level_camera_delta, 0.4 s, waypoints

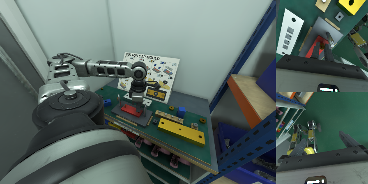R 294 197 -257, 0 100 0, 53 0 -85, 110. L 4 351 350, 0 100 0, -14 0 -99, 16. Base. Head 58 35. Camera 1250, 0 58 82, 100 0 0

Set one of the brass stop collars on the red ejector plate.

R500500500 L500513500500500500484 B500500500 E499500
